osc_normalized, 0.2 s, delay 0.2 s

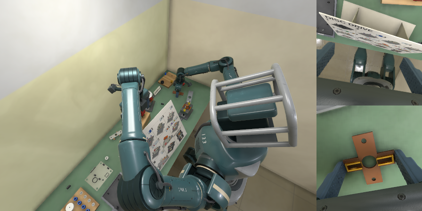R 464 -416 12, 0 1 -100, -28 96 0, 82. L 393 138 432, 0 0 -100, 0 -100 0, 110. Base. Camera 127 376 958, 34 -50 -80, -84 -55 -1

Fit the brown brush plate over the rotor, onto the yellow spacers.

[-0.005, 0.003, 0.036, 0.000, 0.000, 0.000, -0.29, 0.000, 0.000, 0.000, 0.000, 0.000, 0.000, -1.00, 0.000, 0.000, 0.000]
